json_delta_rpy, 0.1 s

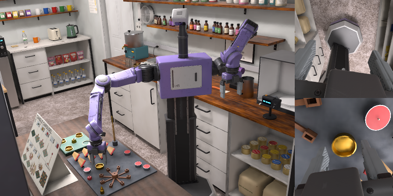R 474 -566 44, 0 0 -100, -19 -98 0, 58. L 424 183 357, 0 0 -100, 25 -97 0, 94. Base. Camera 1908 -370 987, -92 6 -38, 9 99 -7

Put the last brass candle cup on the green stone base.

{"right": {"position": {"x": -0.1, "y": -0.1, "z": -3.0}}}
